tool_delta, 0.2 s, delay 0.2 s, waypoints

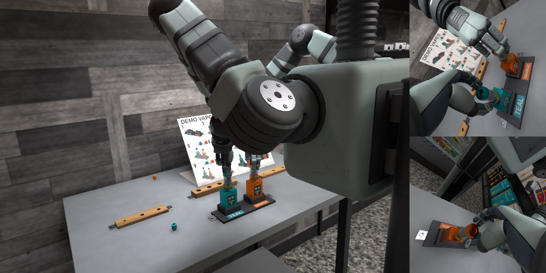R 144 309 832, -1 100 0, 3 0 -100, 40, tips 12 13 105, 20 66 105, 5 65 105, -9 34 55. L 50 309 771, 0 100 0, 3 0 -100, 40, tips 12 -13 104, 20 -66 106, 5 -65 105, -8 -34 55. Base. Camera 451, -2 24 97, 100 7 0

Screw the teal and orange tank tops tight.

R501499501500500430499t500500500i500500500m500501500r501500499 L502498499500499428499t500500500i500499500m500499500r500500500 B500500500
